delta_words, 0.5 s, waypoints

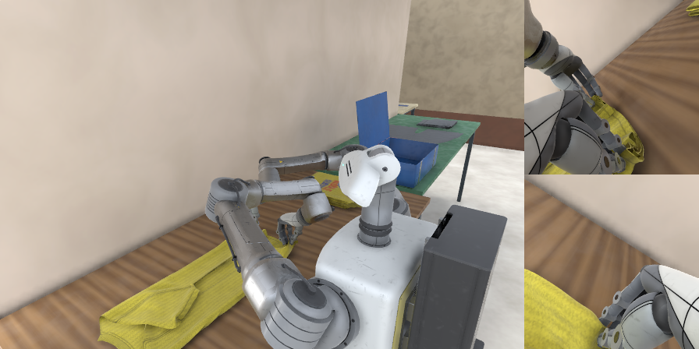R -55 688 1200, 5 100 -6, -65 8 76, 2, tips 16 39 135, 26 56 136, 7 57 137, -11 53 132. L 85 688 1087, -10 99 10, 68 14 -72, 0, tips 17 -40 135, 26 -53 135, 7 -54 136, -11 -51 131. Base. Camera 741, -1 36 93, 100 2 0

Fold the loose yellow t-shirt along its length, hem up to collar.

R left 37 up 65 near 32 tipaway 1 tipleft 1 close 2t505540481i493479490m499486493r500498499 L left 30 up 64 near 40 tipnear 2 ccw 3 tipright 2t505462481i493520490m499513493r500500500 B500500500
